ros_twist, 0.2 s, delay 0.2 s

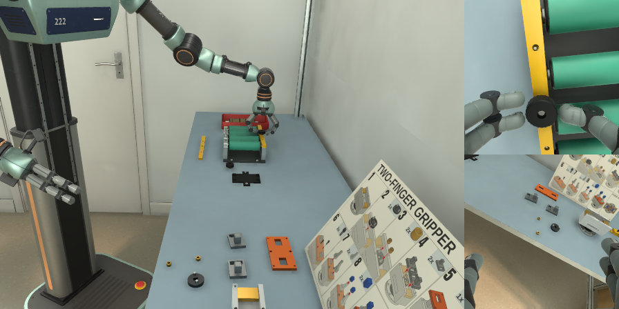R 387 -327 1003, 71 42 -56, 68 -60 41, 126, tips 0 -75 146, 12 74 147, -12 74 147. L 489 543 874, 0 0 -100, -95 -31 0, 32, tips 0 25 129, 12 -24 131, -12 -24 131. Base. Camera 989 -798 1406, -39 83 -41, 90 44 3

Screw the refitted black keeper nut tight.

right_twist: {linear: {x: 0.000, y: 0.000, z: 0.000}, angular: {x: 0.00, y: 0.00, z: 0.00}}
right_gripper: {position: 0.126}
right_thumb: {thumb_x: 0.000, thumb_y: 0.000, thumb_z: 0.000}
right_index: {index_x: 0.000, index_y: 0.000, index_z: 0.000}
right_middle: {middle_x: 0.000, middle_y: 0.000, middle_z: 0.000}
left_twist: {linear: {x: 0.000, y: 0.000, z: 0.000}, angular: {x: 0.00, y: 0.01, z: 1.98}}
left_gripper: {position: 0.032}
left_thumb: {thumb_x: 0.000, thumb_y: 0.000, thumb_z: 0.000}
left_index: {index_x: 0.000, index_y: 0.000, index_z: 0.000}
left_middle: {middle_x: 0.000, middle_y: 0.000, middle_z: 0.000}
cmd_vel: {linear: {x: 0.000, y: 0.000}, angular: {z: 0.00}}
